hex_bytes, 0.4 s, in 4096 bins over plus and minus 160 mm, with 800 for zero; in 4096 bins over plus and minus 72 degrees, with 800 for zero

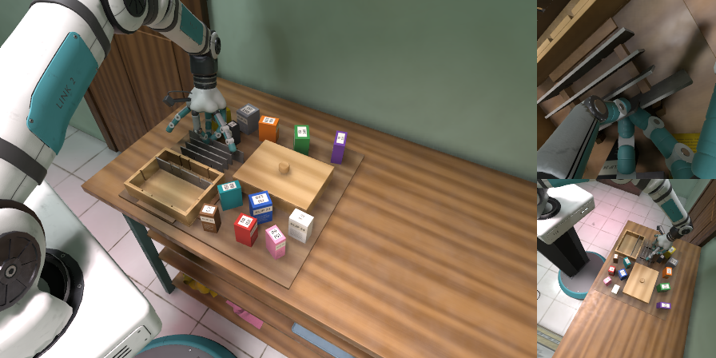R -175 639 727, -5 95 -31, 51 29 81, 2, tips 0 -6 146, 112 -36 129, 6 8 144, -6 8 144, -112 -36 129. Base. Camera 685, 0 75 67, 100 1 0

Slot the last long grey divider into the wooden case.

7C776564C800800800FFF8008077ED800800800800800800800800800800800800800800800
